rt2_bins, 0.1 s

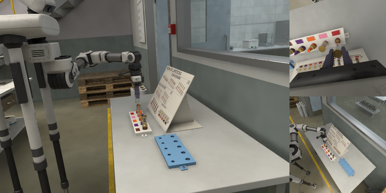R 628 101 123, 0 0 -100, 0 100 0, 25. Base. Camera 479 -1170 459, 14 95 -26, 98 -17 -7

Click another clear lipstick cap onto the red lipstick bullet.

0 128 127 126 128 128 128 254 128 128 128
